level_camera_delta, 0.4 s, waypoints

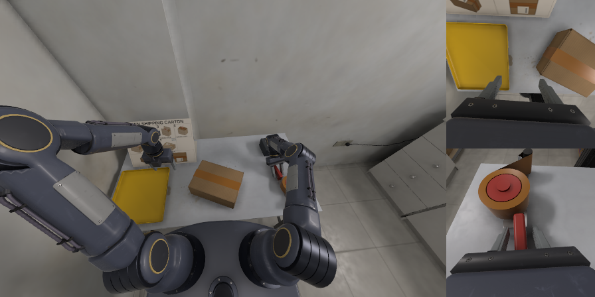R 348 846 447, 21 74 -64, -95 0 -31, 48. L -276 616 361, 0 100 0, 100 0 4, 80. Base. Camera 868, 0 79 61, 100 0 0

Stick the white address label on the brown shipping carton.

R501450501505496504500 L500500500 B500500500
